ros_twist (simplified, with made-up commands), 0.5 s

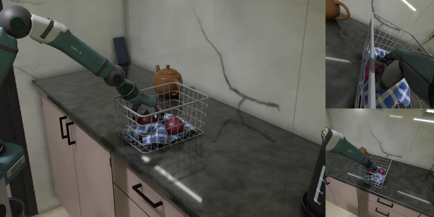R 395 -465 50, 19 7 -98, 30 -95 -1, 72, tips 15 4 125, 21 91 126, 4 90 126. Camera -939 -776 674, 91 17 -39, 18 -98 -2

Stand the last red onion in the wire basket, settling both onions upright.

twist: {linear: {x: 0.000, y: -0.002, z: 0.051}, angular: {x: 0.00, y: 0.00, z: 0.00}}
gripper: {position: 0.077}
thumb: {thumb_x: 0.000, thumb_y: -0.003, thumb_z: 0.000}
index: {index_x: 0.000, index_y: 0.000, index_z: 0.000}
middle: {middle_x: 0.000, middle_y: 0.002, middle_z: 0.000}
